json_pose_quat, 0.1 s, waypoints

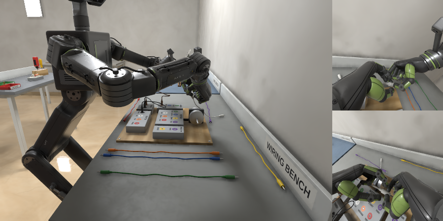R 518 -82 166, -49 56 -67, 87 32 -38, 1, tips 18 34 106, 19 55 108, 6 45 63, -10 42 56, -22 41 51. L 518 -66 187, 9 -78 -62, -100 -8 -6, 23, tips 15 -28 124, 23 -66 125, 6 -65 125, -10 -41 66, -22 -39 60. Base. Camera 459 -950 407, -6 94 -33, 100 7 0
{"right": {"position": [0.518, -0.082, 0.166], "rotation": [0.402, -0.582, -0.704, -0.062], "gripper": 0.001, "thumb": [0.018, 0.034, 0.106], "index": [0.019, 0.055, 0.108], "middle": [0.006, 0.045, 0.063], "ring": [-0.010, 0.042, 0.056], "little": [-0.022, 0.041, 0.051]}, "left": {"position": [0.518, -0.066, 0.187], "rotation": [0.278, 0.651, -0.620, 0.338], "gripper": 0.023, "thumb": [0.015, -0.028, 0.124], "index": [0.023, -0.066, 0.125], "middle": [0.006, -0.065, 0.125], "ring": [-0.010, -0.041, 0.066], "little": [-0.022, -0.039, 0.060]}, "base": [0.000, 0.000, 0.000]}

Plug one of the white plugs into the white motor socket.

{"right": {"position": [0.518, -0.081, 0.166], "rotation": [0.398, -0.584, -0.705, -0.060], "gripper": 0.000, "thumb": [0.019, 0.043, 0.101], "index": [0.021, 0.046, 0.102], "ring": [-0.010, 0.042, 0.057], "little": [-0.021, 0.041, 0.052]}, "left": {"position": [0.516, -0.066, 0.185], "rotation": [0.285, 0.648, -0.615, 0.348], "middle": [0.006, -0.066, 0.125], "ring": [-0.010, -0.040, 0.065], "little": [-0.021, -0.039, 0.060]}}
